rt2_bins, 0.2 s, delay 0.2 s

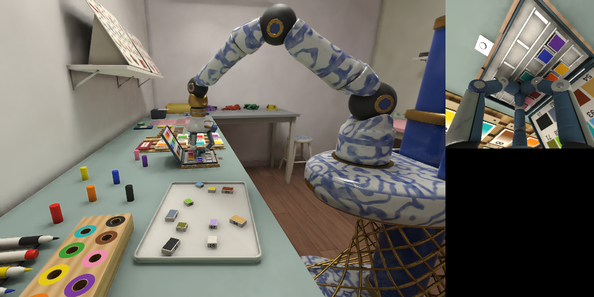R 563 -206 19, 2 -1 -100, 98 18 2, 3, tips 0 -9 132, 8 5 132, -8 5 132. Base. Camera 503 592 277, -4 -96 -29, -100 4 0

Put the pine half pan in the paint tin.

0 129 128 134 128 128 128 207 128 120 128 136 133 128 120 132 127 128 128 128
